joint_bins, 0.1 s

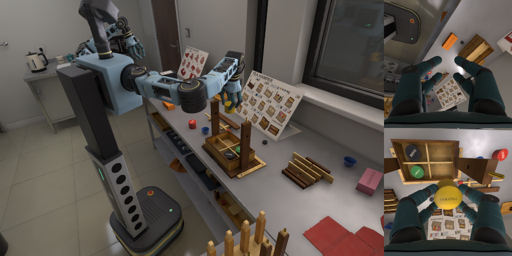R joints 100 94 -93 107 97 -93 -58, 391 -449 268, 5 12 -99, 32 94 13, 35, tips 19 -25 130, 19 26 131, -19 26 131, -19 -25 131. L joints 89 79 -57 118 -75 101 61, 412 296 401, 23 -18 -96, 93 32 16, 22, tips 19 19 131, 19 -19 131, -19 -19 131, -19 19 131. Torso joints 780. Base. Camera -385 -992 753, 57 61 -54, 69 -72 -9

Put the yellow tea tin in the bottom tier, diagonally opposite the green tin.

130 139 111 139 118 140 128 46 128 128 128 128 128 128 128 128 128 128 128 128 127 128 127 128 127 127 128 50 128 128 128 128 128 128 128 128 128 128 128 128 130 128 128 128
